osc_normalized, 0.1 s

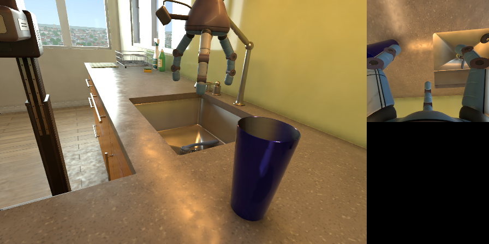R 562 590 1116, 0 0 -100, -82 57 0, 121, tips 0 -68 147, 59 34 147, -59 34 147. Camera 908 354 1197, -80 45 -40, 47 88 5

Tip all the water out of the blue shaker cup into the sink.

[0.145, 0.007, 0.000, 0.003, -0.004, 0.072, -0.70, 0.000, 0.000, 0.000, 0.000, 0.000, 0.000, 0.000, 0.000, 0.000]
